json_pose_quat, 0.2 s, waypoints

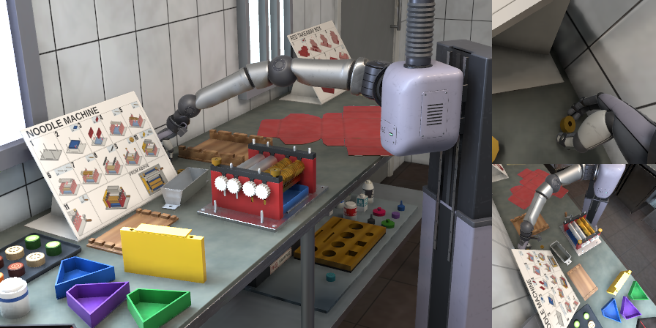R 646 -457 17, 0 0 -100, 90 -43 0, 32, tips 13 17 105, 20 62 105, 5 62 105, -9 34 55. Base. Camera 867 1461 714, -23 -91 -35, -97 26 -3
{"arm": {"position": [0.646, -0.457, 0.017], "rotation": [0.000, 0.847, 0.532, 0.001], "gripper": 0.032, "thumb": [0.013, 0.017, 0.105], "index": [0.020, 0.062, 0.105], "middle": [0.005, 0.062, 0.105], "ring": [-0.009, 0.034, 0.055]}, "base": [0.000, 0.000, 0.000]}

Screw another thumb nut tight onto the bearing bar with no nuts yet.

{"arm": {"position": [0.646, -0.458, 0.017], "thumb": [0.013, 0.016, 0.105], "ring": [-0.009, 0.034, 0.054]}}
